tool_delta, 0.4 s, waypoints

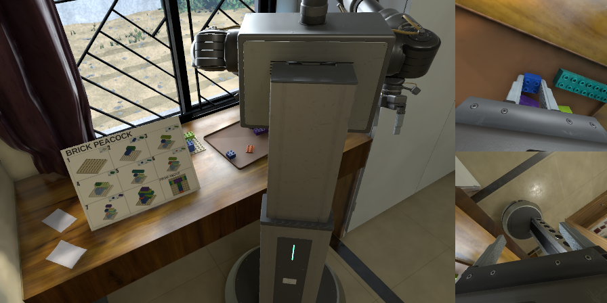R 538 707 990, -6 94 -35, 23 -32 -92, 110. L 77 904 1331, 0 100 0, 74 0 68, 31. Base. Camera 924, -3 63 78, 100 5 0

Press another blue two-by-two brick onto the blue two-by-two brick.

L500499500500500500469 B500500500
